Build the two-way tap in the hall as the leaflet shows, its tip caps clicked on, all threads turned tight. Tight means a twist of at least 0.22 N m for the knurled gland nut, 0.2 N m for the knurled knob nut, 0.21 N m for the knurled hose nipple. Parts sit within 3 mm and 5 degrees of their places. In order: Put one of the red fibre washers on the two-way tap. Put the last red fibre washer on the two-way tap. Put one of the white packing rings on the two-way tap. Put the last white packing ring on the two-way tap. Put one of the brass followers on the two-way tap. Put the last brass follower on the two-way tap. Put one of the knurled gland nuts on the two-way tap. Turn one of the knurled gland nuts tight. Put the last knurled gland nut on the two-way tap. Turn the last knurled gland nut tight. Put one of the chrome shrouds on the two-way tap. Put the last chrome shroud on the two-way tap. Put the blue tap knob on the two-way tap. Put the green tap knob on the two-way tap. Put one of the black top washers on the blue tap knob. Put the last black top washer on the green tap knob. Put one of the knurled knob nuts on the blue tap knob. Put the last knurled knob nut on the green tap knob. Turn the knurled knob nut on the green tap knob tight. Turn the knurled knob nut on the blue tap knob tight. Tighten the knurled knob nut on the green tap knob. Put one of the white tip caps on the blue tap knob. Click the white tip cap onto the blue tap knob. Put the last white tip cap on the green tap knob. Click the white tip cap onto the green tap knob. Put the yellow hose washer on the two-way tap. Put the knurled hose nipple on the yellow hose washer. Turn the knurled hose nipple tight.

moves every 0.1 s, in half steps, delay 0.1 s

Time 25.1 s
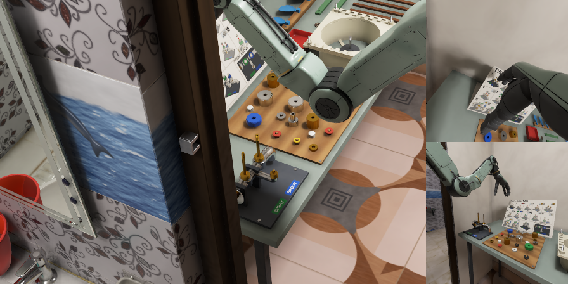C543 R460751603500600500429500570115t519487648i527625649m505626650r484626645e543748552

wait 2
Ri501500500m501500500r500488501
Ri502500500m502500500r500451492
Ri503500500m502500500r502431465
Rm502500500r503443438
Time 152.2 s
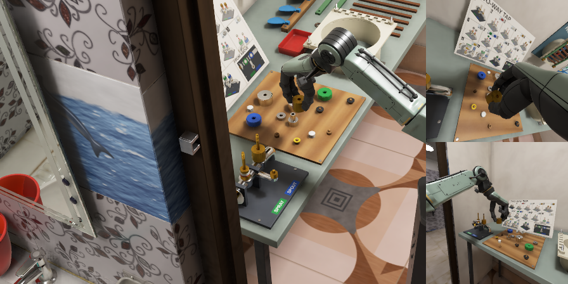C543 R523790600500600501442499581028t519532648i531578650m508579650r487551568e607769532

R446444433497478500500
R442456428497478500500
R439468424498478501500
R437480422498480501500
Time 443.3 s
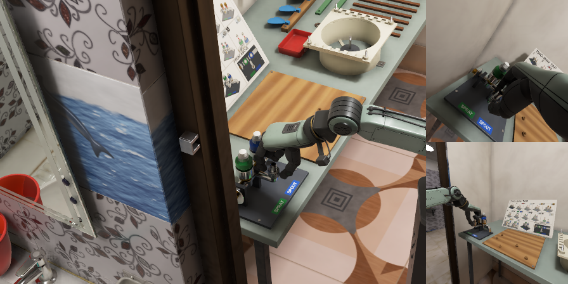C543 R506807556481598508410479537016t519532649i520581650m508552589r487548580e629768524

Rt500500499i500494500
Ri501494500
Rt502519495i503483494m500500499r500500499
Rt504538487i506467485m500500496r500500496
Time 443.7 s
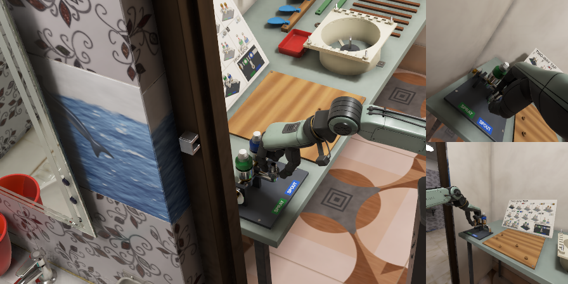C543 R506807556481598508410479537014t519531648i520577651m508552589r487548580e629768524

Rt506550477i509455475
Rm500500496r500500496
R499502498500508500500t506548477i508455475m500500496r500500497
R499502498500522500500m500500496r500500497
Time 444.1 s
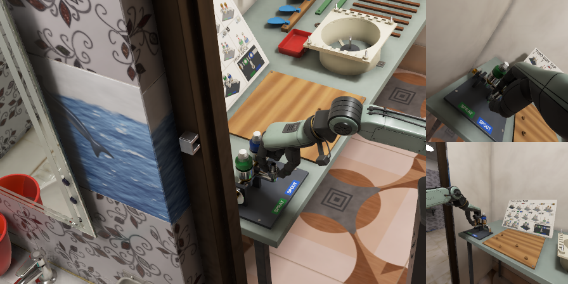C543 R506807556481598508410479539009t520535648i521575650m508552584r487548575e629768524

R499502498500530500500m500500496r500501497
R499502498500534500500
R500502500502534499500t510547477m500500496r500501497
R500500500502534499500
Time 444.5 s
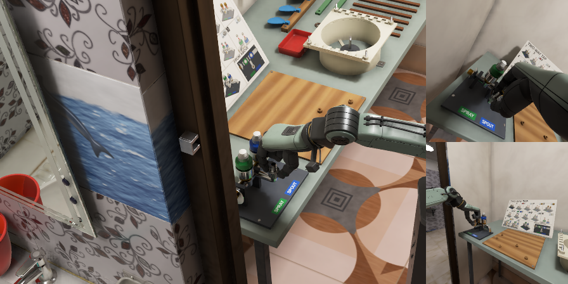C543 R506807555483598511420479556009t515536648i522575650m508553580r487549571e627769526

R501500502500536500500t514547477m500501497r500501497
R502500503500536500500
R502500503502536499500
R504500502502536499500t519547477m500501499r500502499
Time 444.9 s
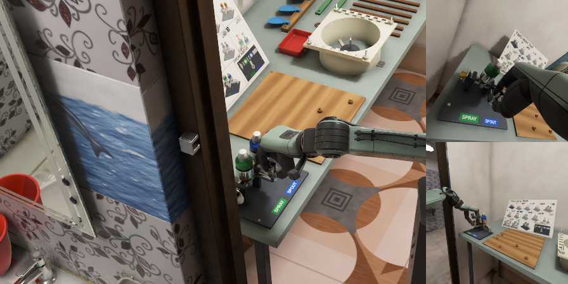C543 R505807555487598516440479577008t509537647i523574650m508554576r487550568e619769527

R504500502499536498500
R505500504499536498500t523546477
R507498502500536497500t525546477i507457476
R508498501500538497500t527547477
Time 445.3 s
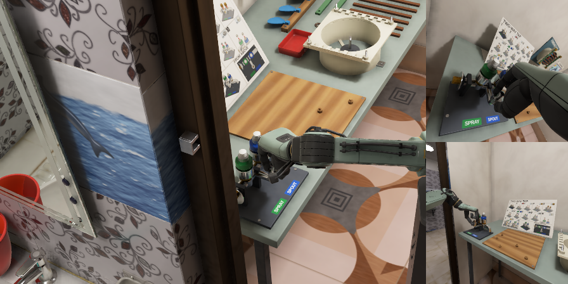C543 R505807555490598519458479588007t506538646i524573649m508554576r487552567e612770527

R508498501500530500500
R508498501500516500500t529547476
hold
Rt531548476
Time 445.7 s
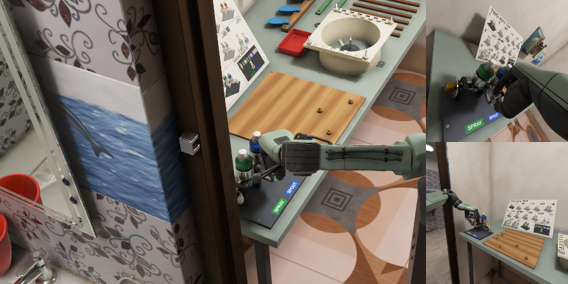C543 R505807555494598521475479595007t505538646i524572649m508554576r487552567e605769526

hold
Rt518526493i502477491
Rt499500500i500499500
Rt500499500i499501500
Ri499501500
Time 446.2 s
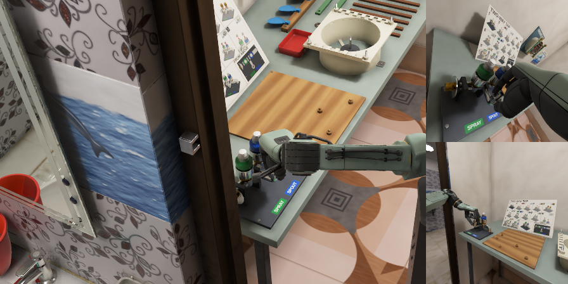C543 R505807555494598521476479595008t506537647i526573650m508554576r487552567e605769526

Rt500500499i499499499
Rt500499500
Rt501495500i499503499m500500501r500500501
Rt507490502i498509500m500499506r500498505
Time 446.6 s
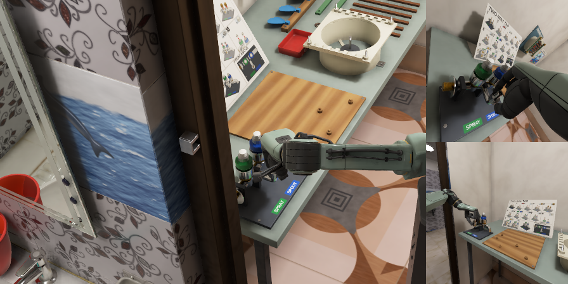C543 R506807555495598521477479595011t505536646i524577650m508554576r487552567e605769526

Rt510492502i497511500m500499507r500499506
Rt510496502i497506501m500500507r500499506
Ri498500500m500500507r500499506
Rt504501500i499497500m500499506r500498505
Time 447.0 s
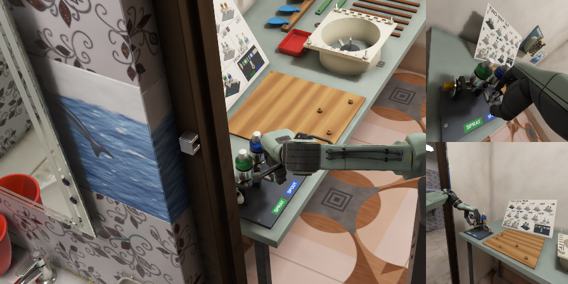C543 R506807555495598520477479595024t516527648i521587650m508554584r487550574e605769526

Rt502501500r500498504
hold
Rt501500500m499500501
R501492502r500500501
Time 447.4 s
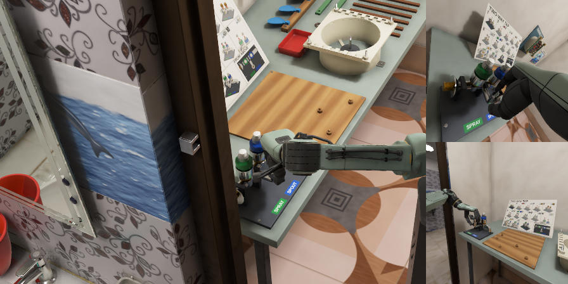C543 R506807555495598520477479595021t519528648i520584650m508552589r487548579e605769526

R501476502m500500501
R500458500
R500446500
R500442500
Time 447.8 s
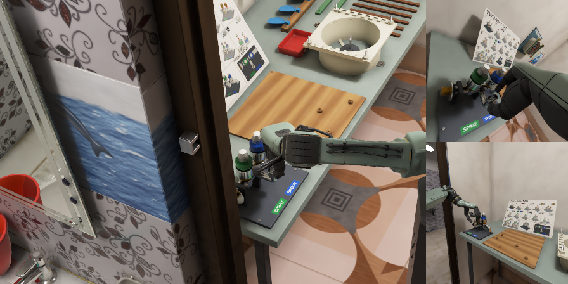C543 R506800555495598520477479595021t519528648i520584650m508552589r487548580e604769526

R500440500
R500440500
R500440500
R502440506499498498500
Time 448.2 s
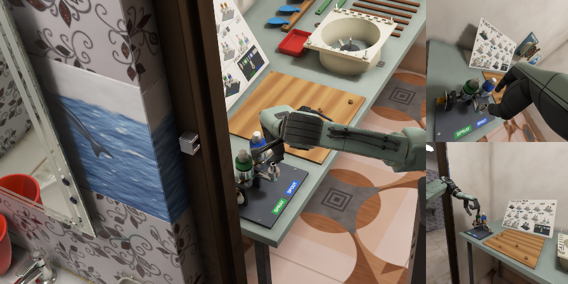C543 R506787555495598520477479595021t519528648i520584650m508552589r487548580e600769526

R508442514498494497500
R518456531495486496500
R529476553490476497500
R535490564490472497500
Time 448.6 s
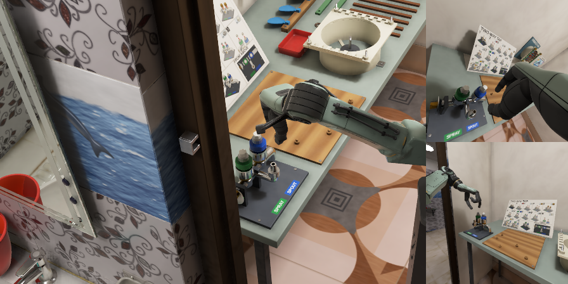C543 R510776562495599515466484593021t519528648i520584650m508552589r487548580e601769527

R536494563490470497500
R534496559492470496500
R533496558491470494500
R533496558491472494500
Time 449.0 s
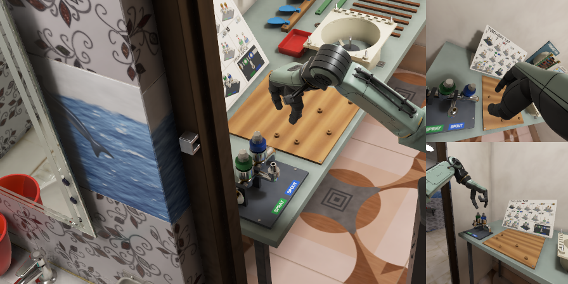C543 R517774575496600506444493583021t519528648i520584650m508552589r487548580e607769529

R532498561494474495500
R533500558495476494500
R526498545496482495500
R517498533498490497500
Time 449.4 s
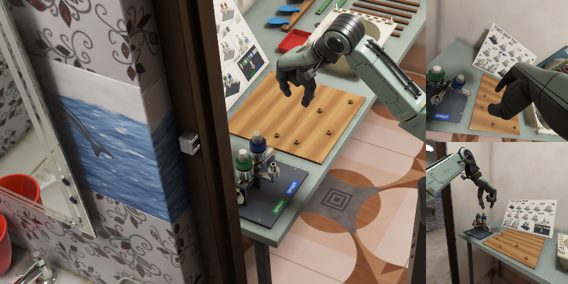C543 R524774587499600500430499571021t519528648i520584650m508552589r487548580e607769532

R509500516499496498500
R502500503
hold
hold
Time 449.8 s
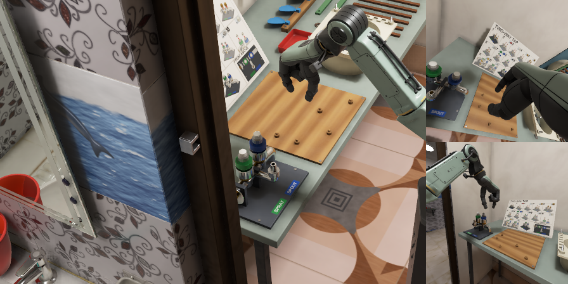C543 R525774589500600500429500570021t519528648i520584650m508552589r487548580e606769533

hold
hold
hold
hold
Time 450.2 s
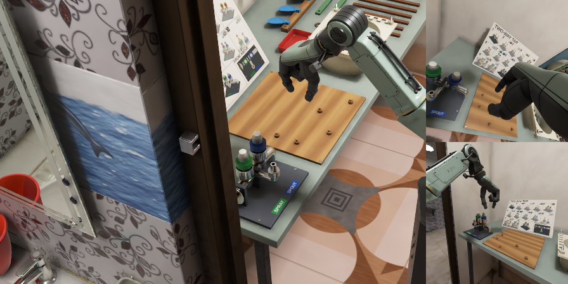C543 R525774589500600500429500570021t519528648i520584650m508552589r487548580e606769533

hold
hold
hold
hold
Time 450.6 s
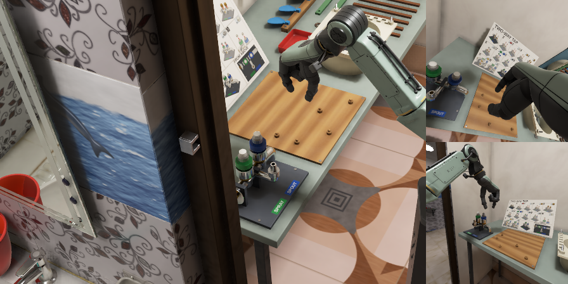C543 R525774589500600500429500570021t519528648i520584650m508552589r487548580e606769533

done
